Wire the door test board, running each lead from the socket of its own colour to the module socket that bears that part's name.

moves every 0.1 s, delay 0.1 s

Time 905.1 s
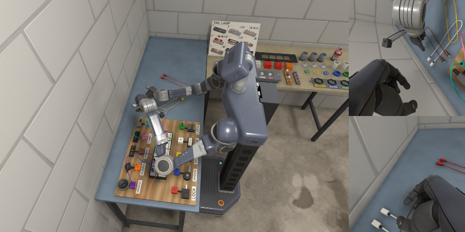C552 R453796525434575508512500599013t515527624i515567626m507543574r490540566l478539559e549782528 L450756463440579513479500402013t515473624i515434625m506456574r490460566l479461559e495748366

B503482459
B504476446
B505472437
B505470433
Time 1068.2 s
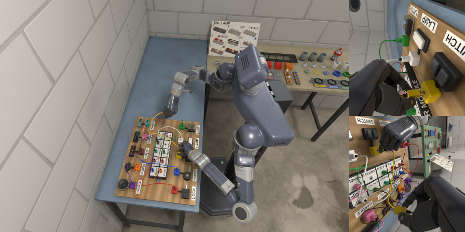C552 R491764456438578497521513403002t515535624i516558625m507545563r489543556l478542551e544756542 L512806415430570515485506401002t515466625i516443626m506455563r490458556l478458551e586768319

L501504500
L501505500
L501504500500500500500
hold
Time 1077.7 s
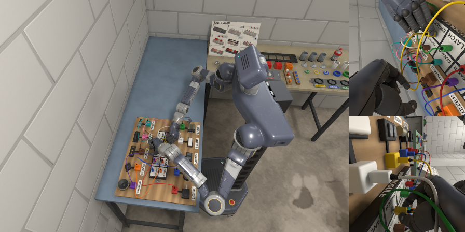C552 R492807434431567473526488404002t514535624i516559625m507545563r489543556l478542551e548759542 L471784405433574497496492400012t515472624i515433625m507457574r490460566l479461559e552762326

R499505502
R499506503i503481493
R499507503
hold
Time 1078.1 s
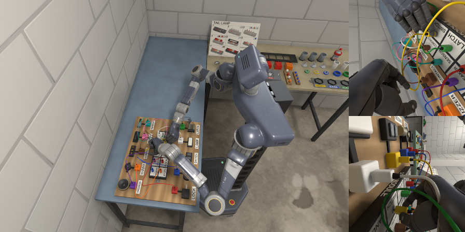C552 R492808435431567472526487404001t513536624i516559626m507545563r489543556l478542551e548758543 L471784405433574497496492400012t515472624i515433625m507457574r490460566l479461559e552762326

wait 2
R500503501
R501501500
R501500500
R501499500
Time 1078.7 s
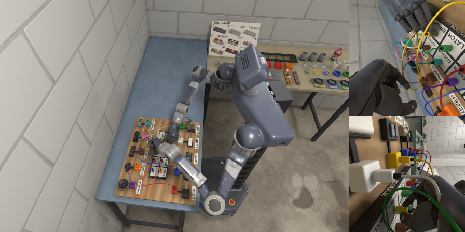C552 R492808435431567472526488404001t512536624i516559626m507545563r489543556l478542551e548758543 L471784405433574497496492400012t515472624i515433625m507457574r490460566l479461559e552762326

hold
hold
Rt504516494i503482493r500500501l500500501
Rt503508497i502491496m499499505r501498503l501499503
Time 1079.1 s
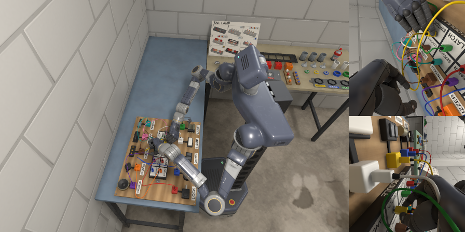C552 R492808435432568473526488404001t513536624i516559626m507545563r489543556l478542551e548759543 L471784405433574497496492400012t515472624i515433625m507457574r490460566l479461559e552762326

Rt502498500i500500499m499499509r501497506l501498507
Rt502495501i500504500m500499506r500498508l501498505
Rt502494501i499504500m500500503r500499507l500499503
Rm500500502l500500502
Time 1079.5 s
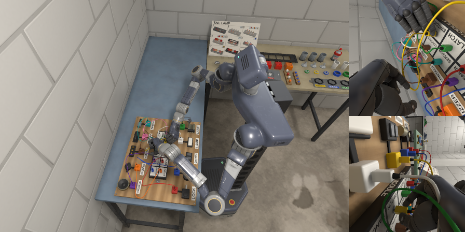C552 R492808435432568473526488404002t513534624i516560625m506544569r490540560l479540555e548759543 L471784405433574497496492400012t515472624i515433625m507457574r490460566l479461559e552762326

Rt501498500
Rm500500502
Rt500501500i500499500m500500502l500500501
Ri500499500m500500502l500500501
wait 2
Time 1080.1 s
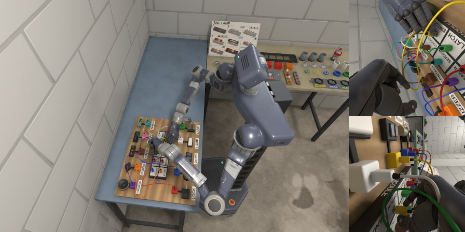C552 R492808435432568473526488404008t515530625i515563625m506544573r490540566l478539559e548759543 L471784405433574497496492400012t515472624i515433625m507457574r490460566l479461559e552762326

R500496498
R499492497
R498490497
R498491498
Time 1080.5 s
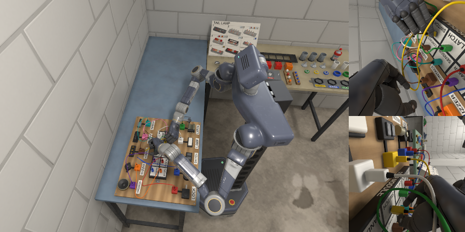C552 R491806434432568473526488404007t515531625i515563625m506544574r490540566l478539559e548759542 L471784405433574497496492400012t515472624i515433625m507457574r490460566l479461559e552762326

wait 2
R501499500
hold
Rt500505500i501496500
R501500501t500506500
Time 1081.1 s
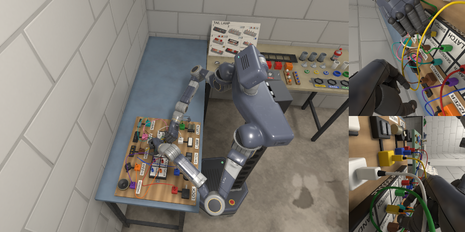C552 R491804433432568473526488404007t515531625i515563625m506544574r490540566l478539559e547758542 L471784405433574497496492400012t515472624i515433625m507457574r490460566l479461559e552762326

R501500502i501495500
Rt500502500i500497500
Rt500505498i500495498
Rt500502500i500498500
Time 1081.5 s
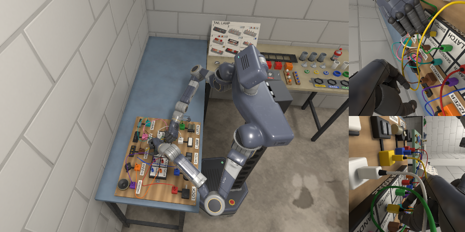C552 R491804434432568473526488404000t515536625i516558625m506544574r490540566l478539559e547758543 L471784405433574497496492400012t515472624i515433625m507457574r490460566l479461559e552762326

Rt500506498i500495498
Rt501510497i502491497m500500497r500500497l501500498
Rt500507498i501494498
R500501500t500507498i501494498m500500497r500500497l501501497
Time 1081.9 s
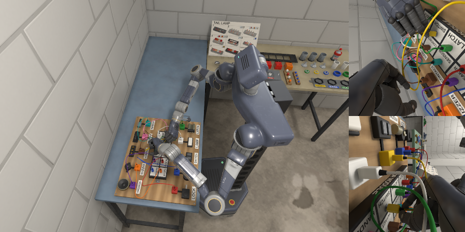C552 R491804434432568473526488404000t515539624i516555625m506544573r490540565l478539559e547758543 L471784405433574497496492400012t515472624i515433625m507457574r490460566l479461559e552762326

R500504501m500500497r500500497
R501506501i501493498m500500497r500500497l500500498
R501508502t501509497i501491497m500500497r500500497l500500498
R500510502t503510496i502489496m500500497r500500497l500500498
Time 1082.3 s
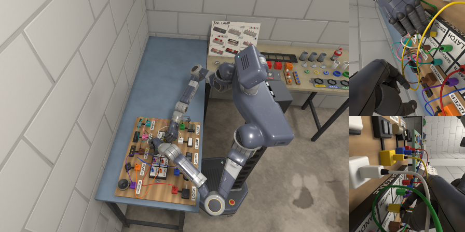C552 R490805434431567472526488404000t514540624i516556625m506544569r490540561l479540556e546757543 L471784405433574497496492400012t515472624i515433625m507457574r490460566l479461559e552762326

R499512503t504512496i503486495m500500497l500501498
R499511502t504513495i503484494m500500497r500501497l500501498
R500511503t504514494i503483493m500500497l500501498
Rm500500497l500501498
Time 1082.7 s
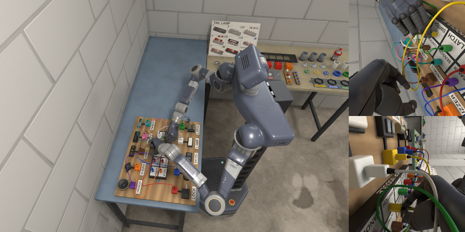C552 R490806434431566472527487404000t513542623i516556625m507544566r490540558l479541553e546757543 L471784405433574497496492400012t515472624i515433625m507457574r490460566l479461559e552762326

Rm500501498r499501499
hold
hold
R501507502t504511496i503485494r500501500
R501504501t503501499i501495497m500499504r500500502l501498502
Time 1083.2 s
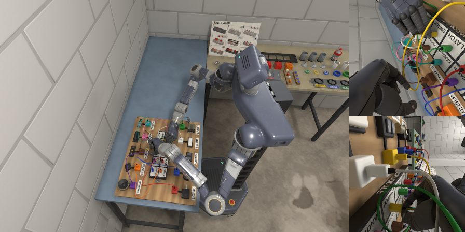C552 R490806434431566471527486405000t512542622i516556625m507545563r490541557l478542551e545756543 L471784405433574497496492400012t515472624i515433625m507457574r490460566l479461559e552762326

R500500500t503490502i500506500m500497506r500499505l501498506
R501498500t502486502i499510501m500499506r500497506l501498507
R501497500t502485502i499511501r500499507
Rm500500502l500499503
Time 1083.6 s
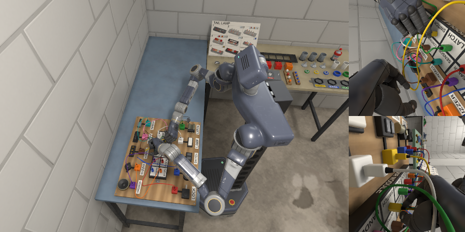C552 R490806434432568473526488404002t515535624i516561625m507543569r490540561l479540556e546757543 L471784405433574497496492400012t515472624i515433625m507457574r490460566l479461559e552762326

Rt500497500i499502500m500500502r500501503
Rl500500501
Rt500501500i500499500m500500502
R501500500m499500502
Rm499500502e501503499
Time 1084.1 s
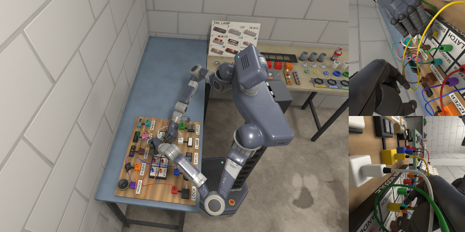C552 R490805434432568473526488404014t515527624i515567625m507543571r490540566l479539559e546757543 L471784405433574497496492400012t515472624i515433625m507457574r490460566l479461559e552762326

Rm500500502
R502496500 L502496500
R503491501m500501501 L504489500
R507481503 L507481497502499499500
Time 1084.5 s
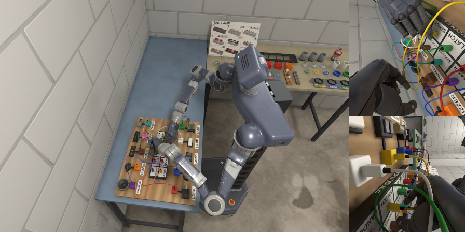C552 R490805434432568473526488404013t515527624i515567625m506543574r490540566l479539560e547758543 L471783405433574497496492400012t515472624i515433625m507457574r490460566l479461559e551762326

R514470505 L509475492506496498500
R519464508499501499500 L510475485511491497500e515500491
R520464512498504497500 L511480478516486496500
R513468516495509493500 L510484474519483495500
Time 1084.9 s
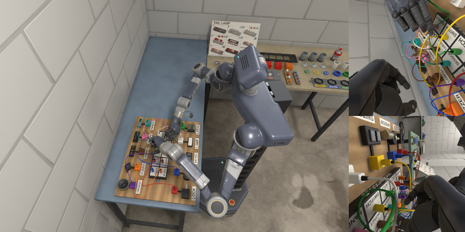C552 R495793437432568473526487404013t515527624i515567625m506544574r490540566l479539560e551755546 L474774401435576499503502400012t515472624i515433625m507457574r490460566l479461559e555761323

R502475519491514489500 L510487472521481494500
R491481520488517487500 L509489471522481494500
R484483521486519486500 L509489471522481494500
R482484522486521484500 L510489471522481494500
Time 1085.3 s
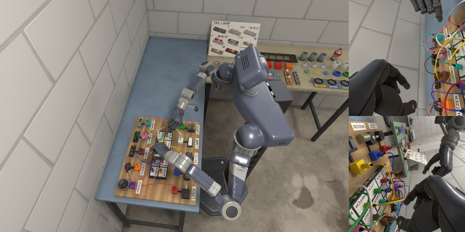C552 R497782445438575476504473404013t515527624i515567625m506544574r490540566l479539560e562754550 L479768389441580507532531410012t515472624i515433625m507457574r490460566l479461559e571770323

R482484522486521484500 L510489471521481494500e530518513
R483484522486521485500 L510489470521481494500e527515514
R486484522485521486500 L510489470522481494500e524515516
R488484522484521487500 L511489471522481494500e521514517
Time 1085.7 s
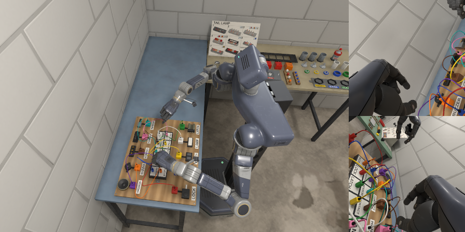C552 R489775455450583477466456417013t515527624i515567625m506544574r490540566l479539560e569761548 L483763376445582518558553438012t515472624i515433625m507457574r490460566l479461559e585779329

R490484522484521488500 L511489471521481494500
R491484522484521488500 L510489471521481494500
R492484522484521488500 L510490471522481494500
R492484523483522489500 L511490471522481494500
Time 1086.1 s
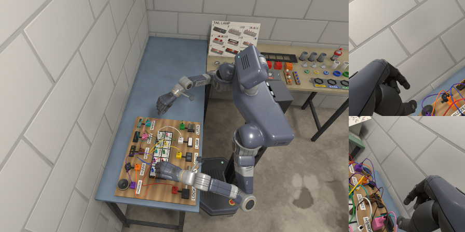C552 R484768464458586470433449445013t515527624i515567625m506544574r490540566l479539560e574768543 L487758364445579529576561478012t515472624i515433625m507457574r490460566l479461559e593785337

R493485523483522490500 L511489472522481494500
R494487524482521490500 L511489471521481494500
R495489526481521492500 L511490471521481494500
R496491527480521494500 L511490471522481494500e496503504
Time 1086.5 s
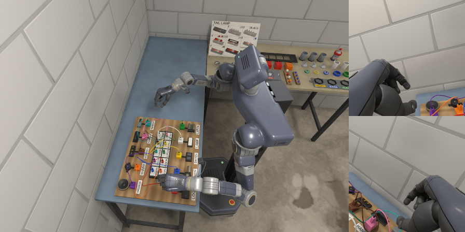C552 R481761474461583461413453485013t515527624i515567625m506544574r490540566l479539560e576775538 L492753351442572538581554522012t515472624i515433625m507457574r490460566l479461559e596788343

R497492528480520495500 L511489472522481494500
R498493529480520495500 L511490473522482494500
R498494529480521495500e505512484 L511490474521483495500
R498494528480521496500e502509487 L509492478517485496500
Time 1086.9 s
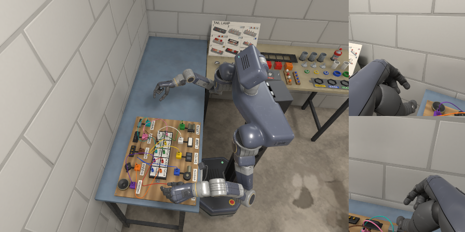C552 R478758487454573449411462527013t515527624i515567625m506544574r490540566l479539560e580782529 L496749339437564544574532560012t515472624i515433625m507457574r490460566l479461559e594788342

R498494526481519496500e498507489 L506494485512489496500
R498494522484516496500 L504496492507494498500
R498496515489511497500 L502498497
R500498509494507499500
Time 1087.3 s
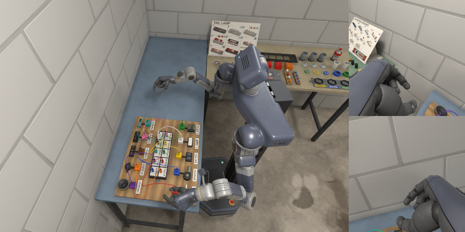C552 R477754498443561445422481560013t515527624i515567625m506544574r490540566l479539560e580786524 L499746331432558545563515576012t515472624i515433625m507457574r490460566l479461559e594785338

R501499504
hold
hold
hold
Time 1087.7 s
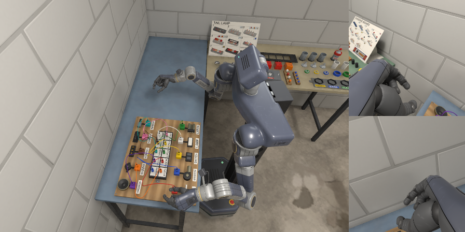C552 R476754500440559446426485565013t515527624i515567625m506544574r490540566l479539560e579786524 L498746331432558545563515576012t515472624i515433625m507457574r490460566l479461559e594785338

hold
hold
hold
hold
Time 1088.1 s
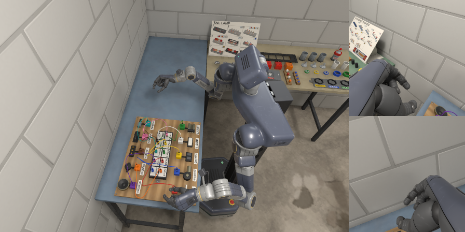C552 R476754500440559446426485565013t515527624i515567625m506544574r490540566l479539560e579786524 L498746331432558545563515576012t515472624i515433625m507457574r490460566l479461559e594785338

hold
hold
hold
hold
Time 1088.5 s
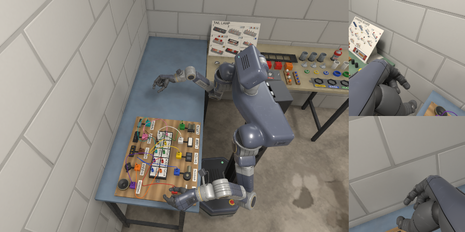C552 R476754500440559446426485565013t515527624i515567625m506544574r490540566l479539560e579786524 L498746331432558545563515576012t515472624i515433625m507457574r490460566l479461559e594785338

done
